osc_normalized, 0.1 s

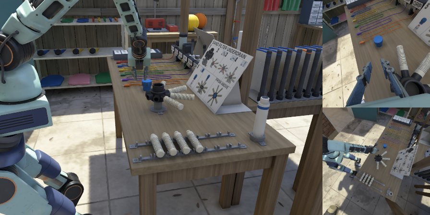R 554 199 140, 29 57 -77, 89 -46 0, 33. Base. Camera 15 -892 534, 47 78 -42, 86 -51 2

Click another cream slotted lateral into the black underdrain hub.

[0.000, 0.000, 0.000, 0.000, 0.000, 0.000, 0.51, -0.057, -0.092, 0.054]
